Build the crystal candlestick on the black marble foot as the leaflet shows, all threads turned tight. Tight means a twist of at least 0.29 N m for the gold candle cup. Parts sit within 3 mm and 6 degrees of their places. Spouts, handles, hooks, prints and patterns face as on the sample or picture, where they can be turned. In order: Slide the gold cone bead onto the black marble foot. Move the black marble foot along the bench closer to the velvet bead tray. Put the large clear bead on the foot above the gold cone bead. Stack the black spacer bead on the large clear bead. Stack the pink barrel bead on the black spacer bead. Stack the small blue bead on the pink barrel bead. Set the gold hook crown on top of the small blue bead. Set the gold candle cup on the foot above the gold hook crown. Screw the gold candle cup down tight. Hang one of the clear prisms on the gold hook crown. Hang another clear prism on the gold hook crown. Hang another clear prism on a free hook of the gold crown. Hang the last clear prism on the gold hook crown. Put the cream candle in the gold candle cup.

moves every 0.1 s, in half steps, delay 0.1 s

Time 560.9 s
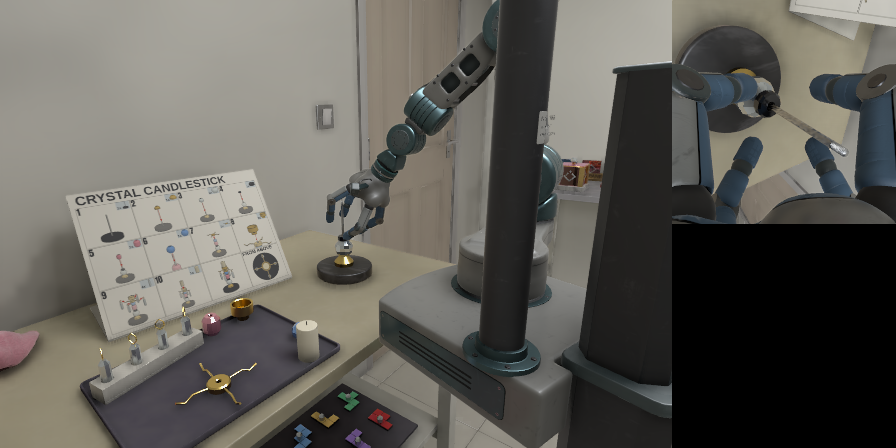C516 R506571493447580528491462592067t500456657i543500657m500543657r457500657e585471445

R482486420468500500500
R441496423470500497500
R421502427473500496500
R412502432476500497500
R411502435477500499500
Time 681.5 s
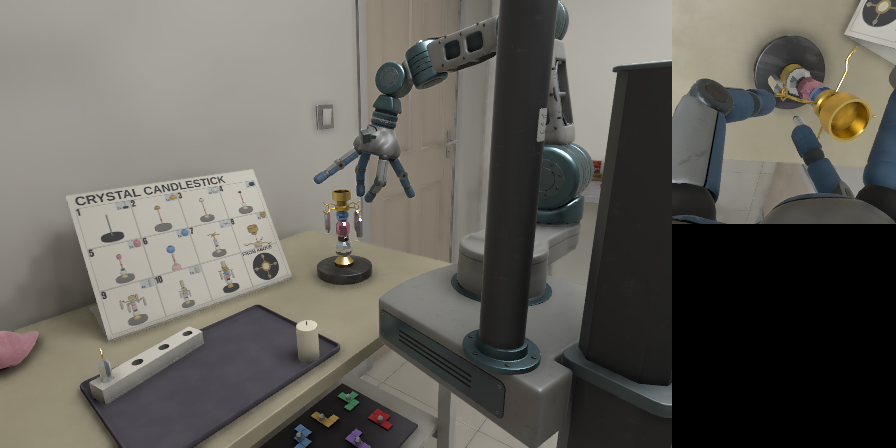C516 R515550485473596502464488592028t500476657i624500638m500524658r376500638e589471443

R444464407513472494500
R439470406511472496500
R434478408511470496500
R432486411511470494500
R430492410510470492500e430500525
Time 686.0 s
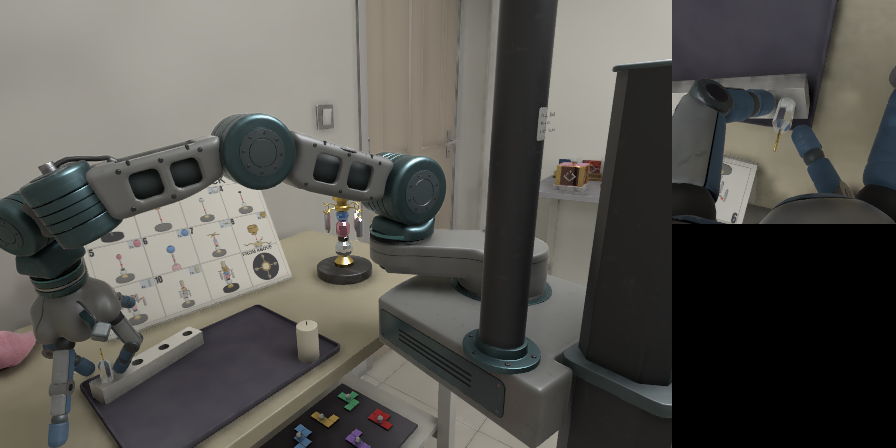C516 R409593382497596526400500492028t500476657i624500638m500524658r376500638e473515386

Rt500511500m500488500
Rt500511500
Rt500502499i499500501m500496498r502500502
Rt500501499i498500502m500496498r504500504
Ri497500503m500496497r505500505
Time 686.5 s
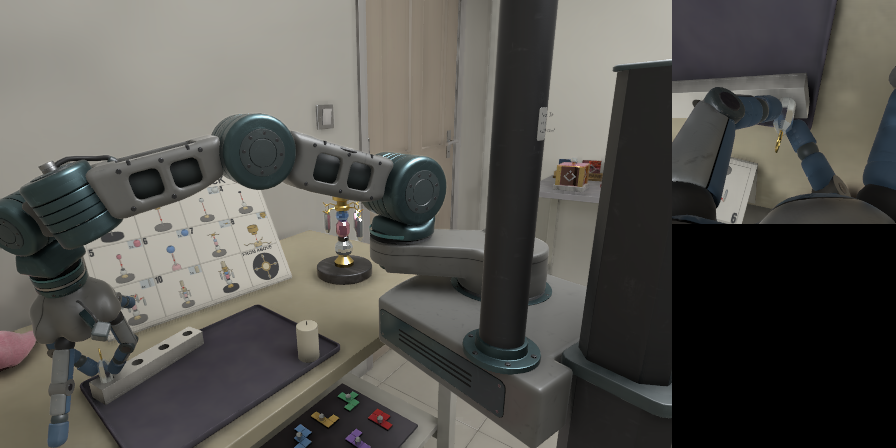C516 R409593382497596526400500492013t500484658i624500639m500516658r377500639e473515386

R502498499t500504499m500495498r505500504
R502484499i498500502m500496499r502500501
R503464501
R508440510i499500501r502500502
R516424524500498500500m500495498
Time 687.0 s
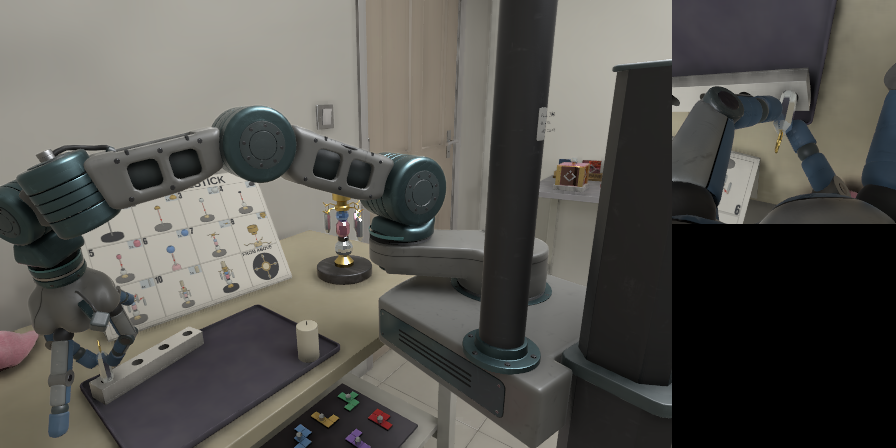C516 R409588383497597526400500492012t500485657i620500641m500516658r382500643e474512386

R537430549500496500500
R556444572499496498500r501500500
R567460587499496498500r498500498e562454591
R569470587499496498500
R571476586500496500500
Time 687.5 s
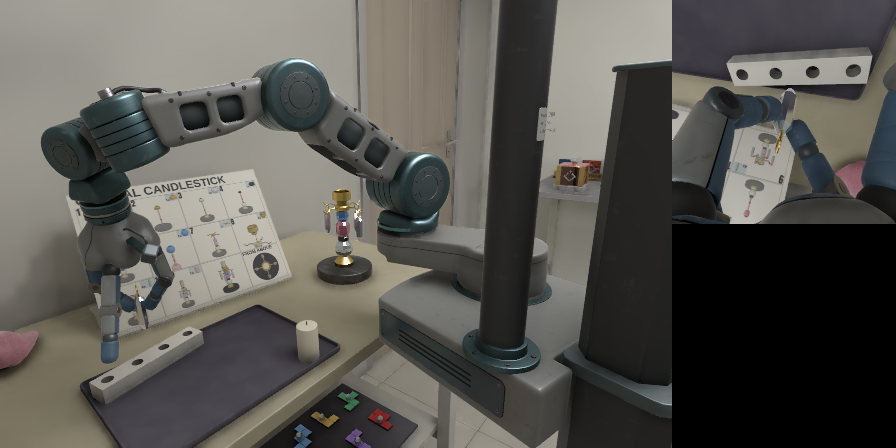C516 R421573399496597526401499488012t500485657i620500642m500516658r383500644e485498400

R571478588500496500500
R571482588499496498500
R570484589499496498500
R570486589499496498500
R570488589
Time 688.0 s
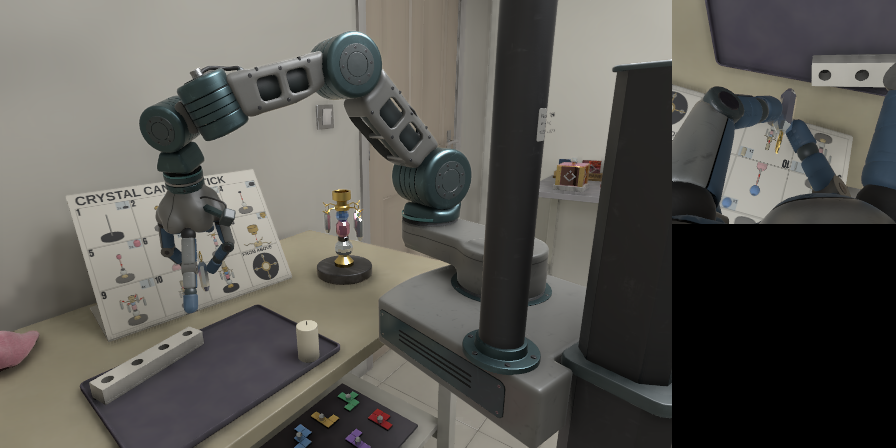C516 R440568422495597525401499484012t500485657i620500642m500516658r381500643e506487422

R570490589499496498500
R570490589
R570492589501496497500e573478547
R570496589502496499500e573482543
R570500589500496500500e573484541
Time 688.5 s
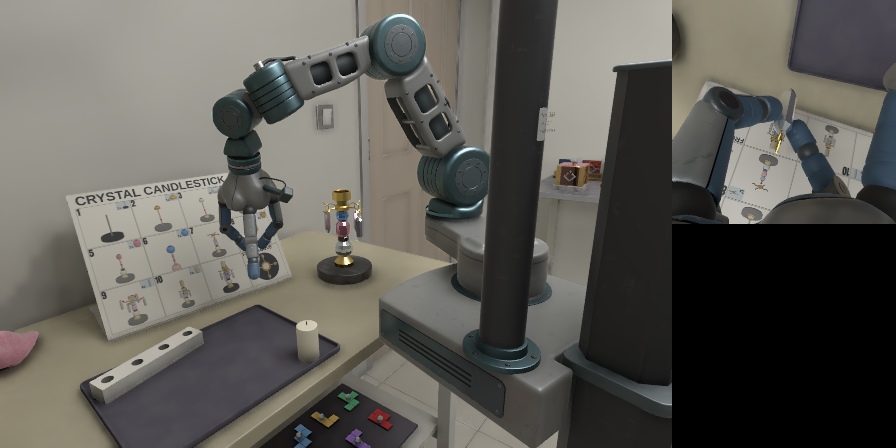C516 R459565445495597526402500480012t500485657i620500642m500516658r381500643e526479437

R570500590499496498500
R570500589499496498500
R569500587500496500500
R570500584
R566498579500498500500
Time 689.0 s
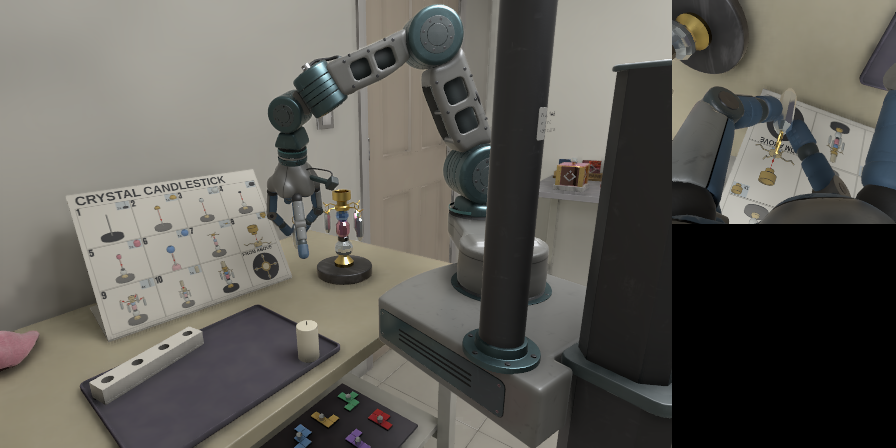C516 R480566471493597525403500476012t500485657i620500642m500516658r381500643e548474448

R552496561
R537494540
R517496520
R504500507
hold
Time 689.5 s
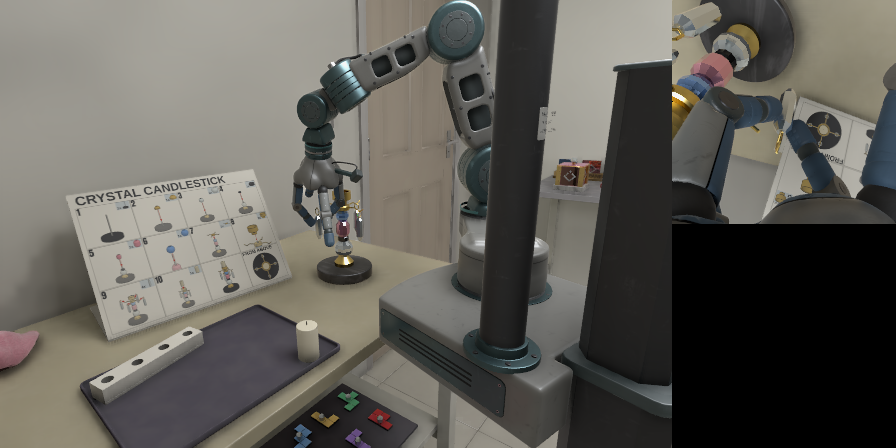C516 R488565480493597525403499475012t500485657i620500642m500516658r381500643e556472450

hold
R507500502502490499500
R515500506500482500500
R519500513500486500500
R518500517
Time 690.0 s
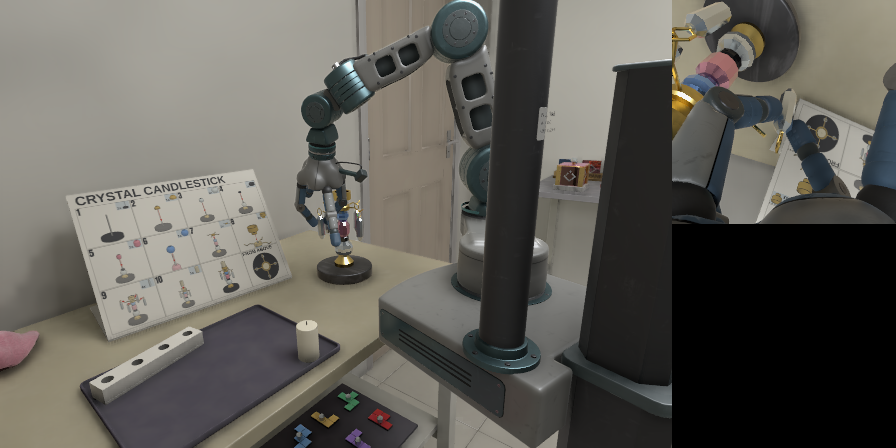C516 R490565481491597525405500468012t500485657i620500642m500516658r381500643e558472450

R515506518
R514510516
R510514511
R506514506t500502499m500496498
R503510503t500501500m500499500
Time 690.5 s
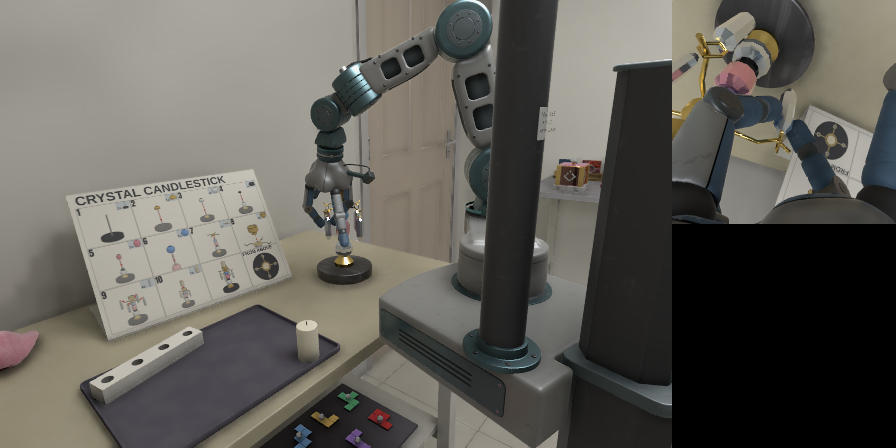C516 R493567485491597525406500467012t500485657i620500642m500516658r381500643e560472451

R501506502t500499500m500501500
Rt500497500m500503500
Rt500495500m500505500
Rt500493500i502500498m500507499r497500498
Rt500496500i503500497m500505499r496500497
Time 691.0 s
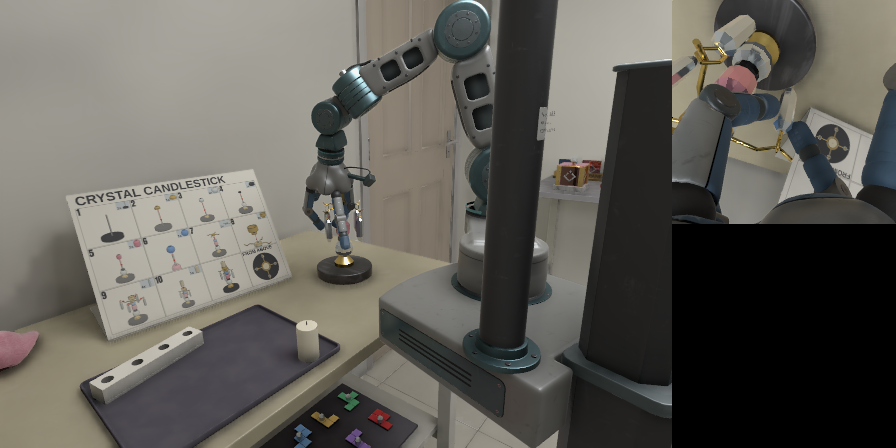C516 R494569485491596525406500467019t500481658i620500642m500519658r381500643e560472451

Rr496500496
R500498494i503500497
R501492472r498500498
R503486444
R504480417r499500499
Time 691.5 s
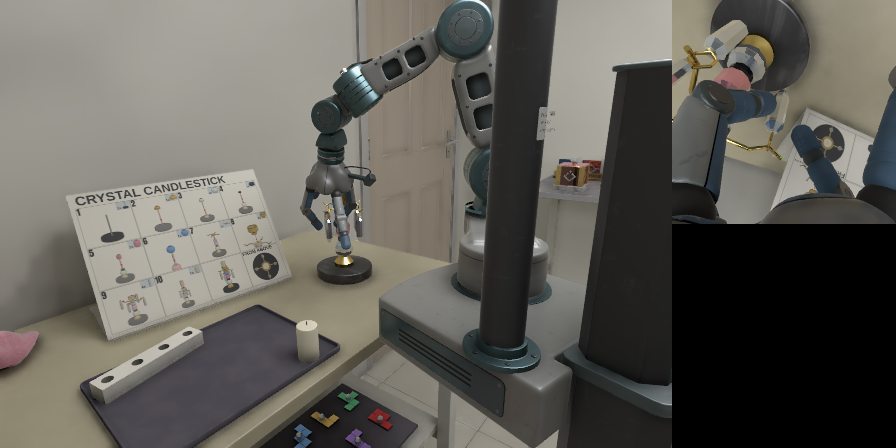C516 R494567482491596525406500467026t500478658i624500638m500523657r377500639e560472450

R503480400499504503500m500499500r499500499
R500484392493514511500
R498490393487524517500
R497494396486528521500e525500487
R494498405487526519500
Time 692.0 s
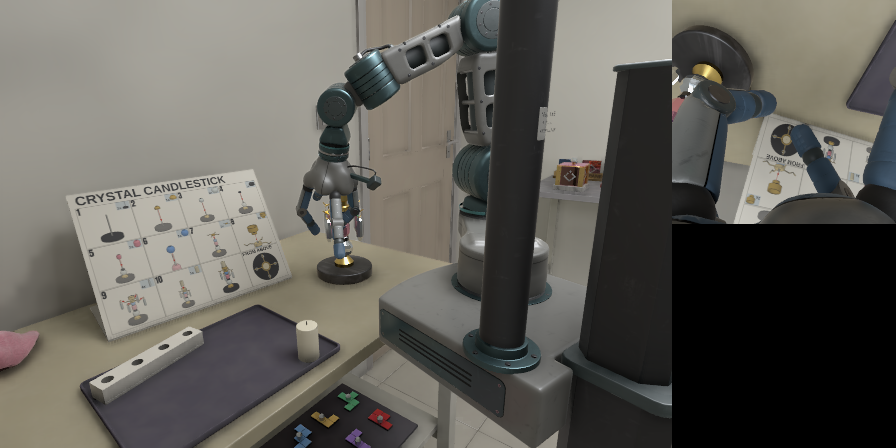C516 R493563455485596521403489479026t500478658i624500638m500522657r376500638e567470446

R494500426489520516500
R494502451491512511500e502498506
R499500477495506504500
R500500494498502501500
hold
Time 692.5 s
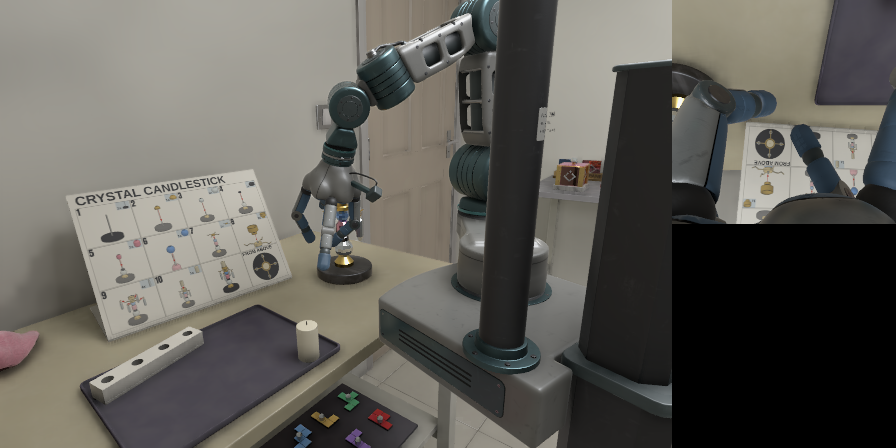C516 R492563441477596518403478493025t500478658i624500638m500522657r376500638e569470445

hold
Rt500499500i499500500m500502500
Rt500486505i494500505m500514505r505500505
Rt500462507i484500512m500539507r516500512
Rt500444503i476500516m500557503r525500517
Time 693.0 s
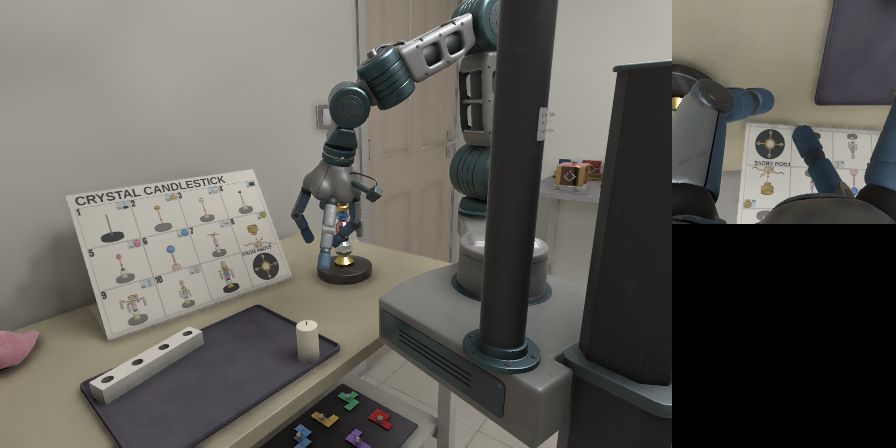C516 R492563441477596518403478493039t500471660i621500640m500528660r378500640e569470445

Rt500445496i475500515m500559496r526500515
Rt500462493i482500510
hold
hold
hold
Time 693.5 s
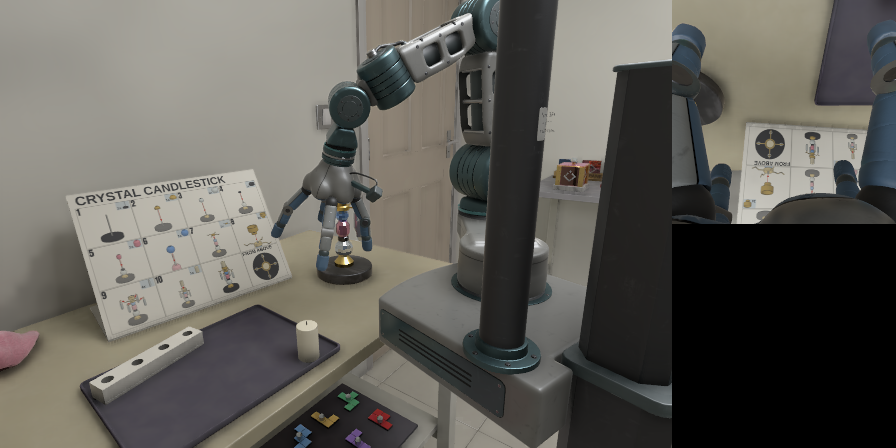C516 R492563441477596518403478493160t500407658i595500657m500592658r406500657e569470445

R499498498497508503500t500508499i491500500m500493499r509500500
R498498494491516505500t500512500i488500500m500489500r513500501
R496498487487524506500m500489499r512500500
R493500479484530509500t500511500i490500500m500489500r511500500
R493500473483532512500t500511500i489500500m500489500r511500500e502500506
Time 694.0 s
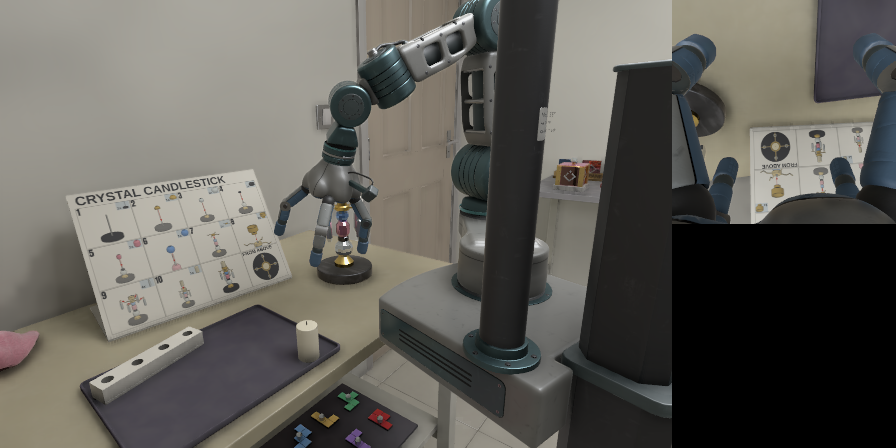C516 R491563439476596515404474508145t500418658i583500658m500582658r418500658e570470445

R494502470482534510500t500511500i489500500m500488500r511500500
R492502471482534510500t500511500i490500500m500489500r511500500
R494502475482534510500t500511500i490500500m500489500r511500500
R494502477482532510500t500511500i490500500m500489500r511500500e503500508
R494502477480532511500t500511500i489500500m500489500r511500500e501500508
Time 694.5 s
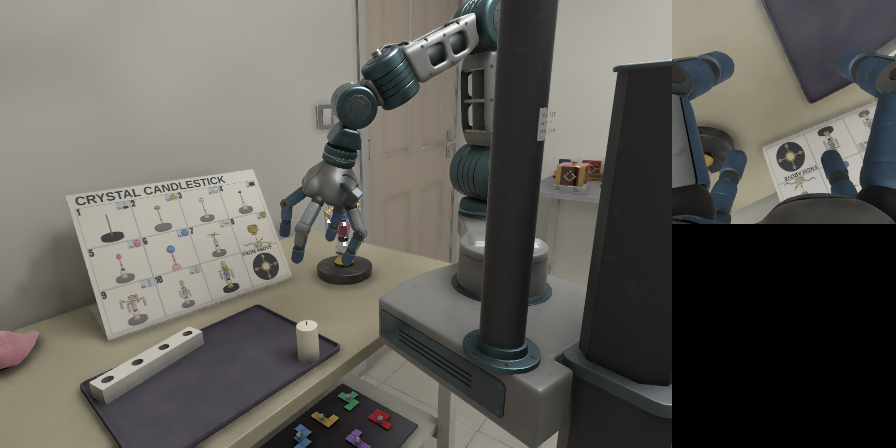C516 R490564431470595508415469542112t500435658i568500658m500566658r434500658e570469446

R492502477480532509500t500511500i490500500m500489500r511500500
R494500475478532505500t500511500i489500500m500488500r511500500
R494502475478532505500t500511500i489500500m500488500r512500500
R491502473478532505500t500505500i488500500m500490500r510500500e497500503
R493502473478532505500t500505500i495500500m500495500r505500500e496500506
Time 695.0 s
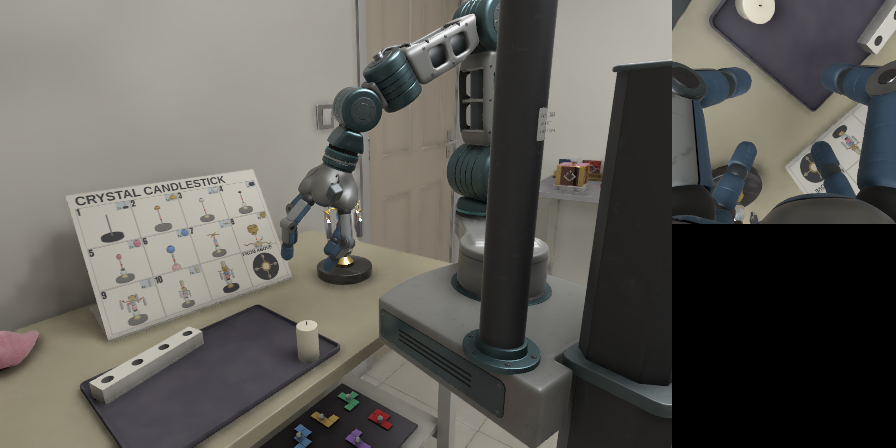C516 R487564424464593501434474570079t500452658i553500658m500550658r450500658e570469446

R493502473478532505500i494500499m500496499r504500499
R493502473478532505500t500504499i496500499m500496499r505500499
R493502473477532508500t500501500m500498500r502500500
R493502473477532508500
R493502473478532505500t500499500r499500500
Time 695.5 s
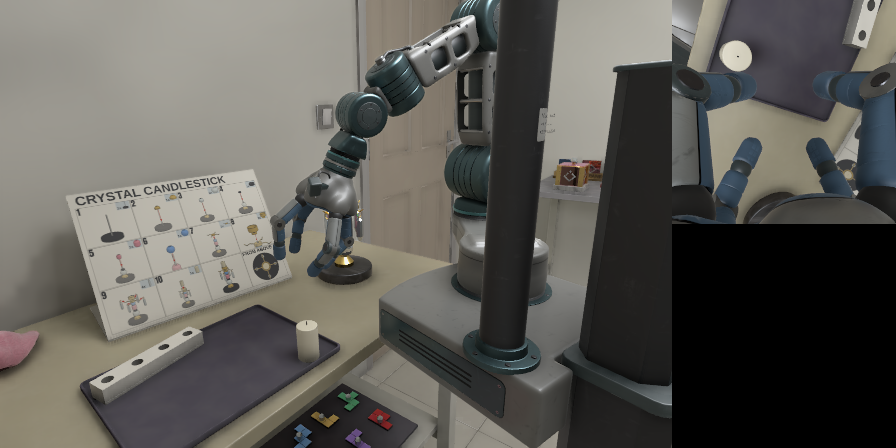C516 R485565417458591493459488590070t500456658i546500657m500544657r456500657e569470446

R494502475478532503500
R494502477476532504500e494500502
R494502477475530502500e493500504
R492502477475530502500
R495502478475530502500
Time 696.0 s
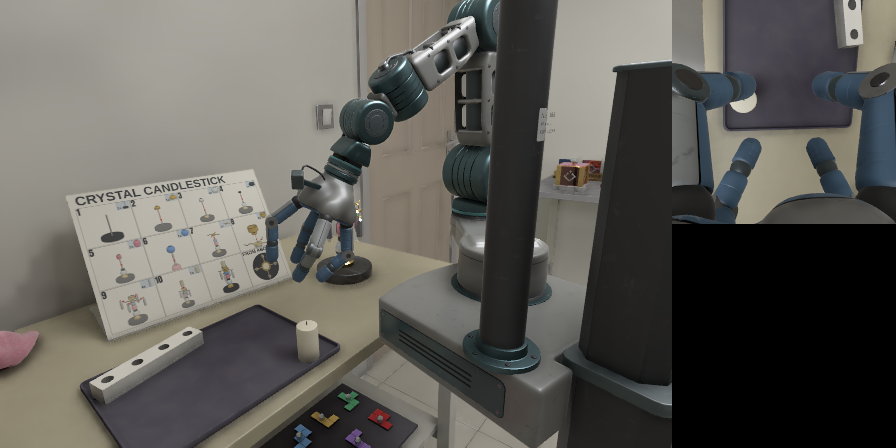C516 R483565410453587487487507599071t500455658i545500657m500545658r455500657e568470446

R495502478475530502500
R495506478475530500500
R493508479473528501500
R496512480475528502500
R497520484477526501500
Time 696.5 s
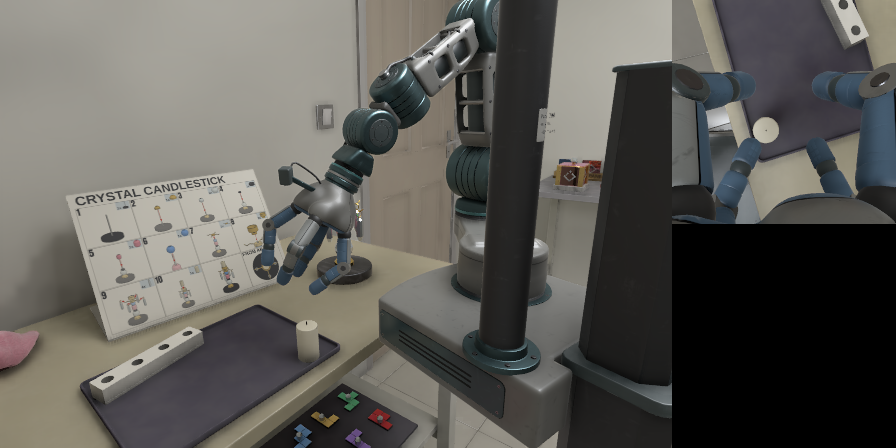C516 R481567404447583481517532593071t500455658i545500657m500545658r455500657e567470443

R498526488481520500500
R499528492485514501500
R499518496492508501500
hold
hold
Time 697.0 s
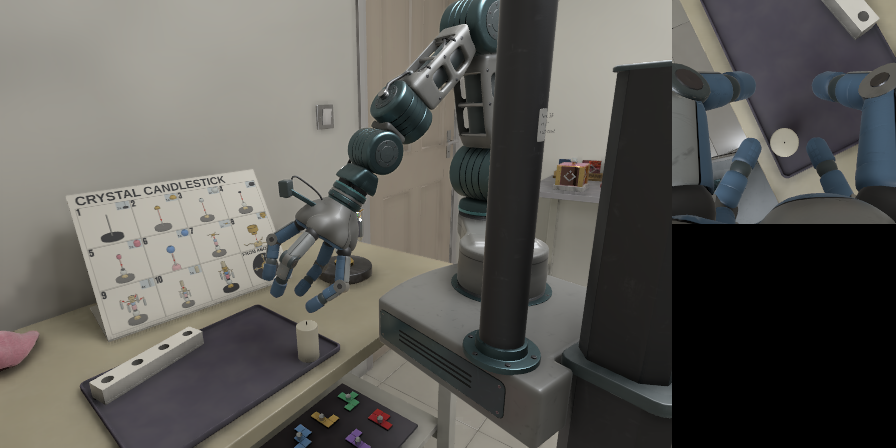C516 R481572401444580478527542586071t500455658i545500657m500545658r455500657e564471441

hold
R500518500
R500538500
R500554500
R500558500
R501550502
